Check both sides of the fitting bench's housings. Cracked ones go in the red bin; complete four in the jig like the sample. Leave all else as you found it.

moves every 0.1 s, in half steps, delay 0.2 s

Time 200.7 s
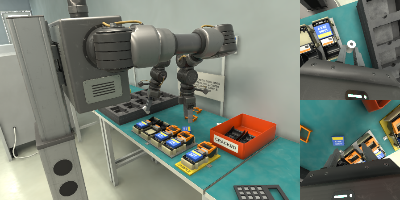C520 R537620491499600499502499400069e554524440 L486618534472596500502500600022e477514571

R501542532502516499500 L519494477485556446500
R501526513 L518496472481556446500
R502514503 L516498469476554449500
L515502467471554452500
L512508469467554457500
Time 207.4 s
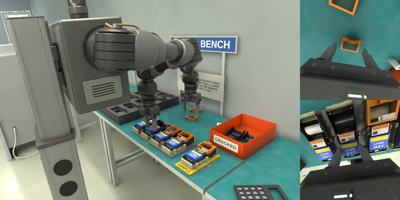C520 R490629492501600499558499419052e534532462 L549630533499600500571500430078e497528542

R500516500
R500516500
R500516500
R500520500
R500524500
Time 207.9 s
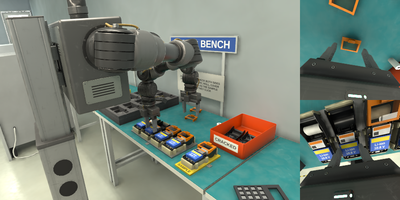C520 R490630492501600500558499419052e534533461 L549630533499600500571500430078e497528542

hold
R501500502
hold
hold
hold
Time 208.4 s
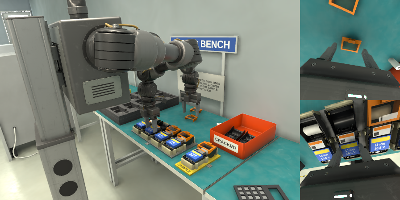C520 R491630492501600499558499419052e534533461 L549630533499600500571500430078e497528542

hold
hold
R497500499500500500510 L500512500
R497500499500500500507 L499520498
L499524498
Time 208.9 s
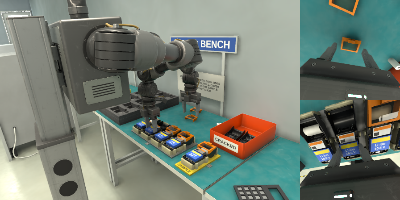C520 R491630492501600499558499419052e534533462 L549631533499600500571500430078e497528542

L500524500
L500518500
L499512498502500499473
hold
L500504500
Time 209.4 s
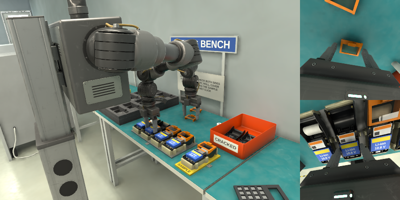C520 R490630492501600499558499419059e533533462 L549636533500600500571500430078e497532540

hold
hold
hold
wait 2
R500482500 L497482499
R503462498 L487464498500502500500
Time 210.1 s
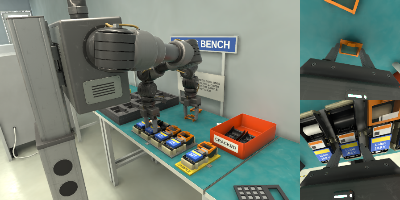C520 R490630492501600499558499419059e533533462 L549636533500600500571500430061e497533540

R512432493 L453448489498504501500
R526412484 L412446479497508502500
R546412472501500502500e549414465 L387450473497510502500
R562428464 L375460468498512504500
R559452466501500502500e548434452 L369470465498512504500
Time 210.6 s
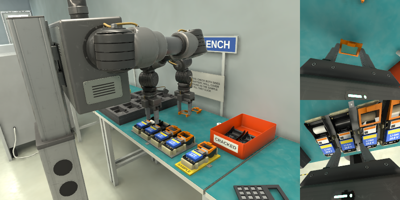C520 R496613489501600500558500419059e540519458 L533625530500600499568500427061e490521556

R541474475 L367478466496512505500
R522490486 L368488468496512505500
R509498495 L378502474498510504500
L412512479498508504500
L452522487
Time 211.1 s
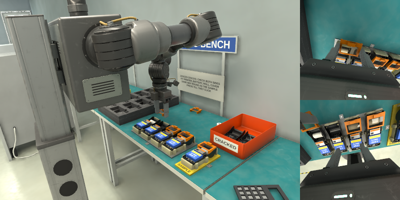C520 R505606483500600500558500419059e548510450 L500620522497600498560500420061e479518569

L480520494499502503500
L493512497
hold
L500502500
hold
